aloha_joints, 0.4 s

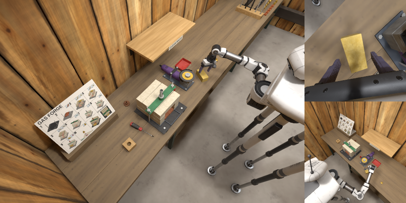R joints 82 76 -82 105 -94 93 -130, 687 -210 77, 10 18 -98, 47 86 20, 81. Torso joints 654. Base. Camera 346 868 1252, 35 -40 -85, -77 -64 -1
[1.436, 1.322, -1.426, 1.834, -1.642, 1.615, -2.263, 0.74, 0.654, 0.000, 0.000, 0.000]

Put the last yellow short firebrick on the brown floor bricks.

[1.432, 1.277, -1.467, 1.826, -1.698, 1.584, -2.270, 0.74, 0.654, 0.000, 0.000, 0.000]
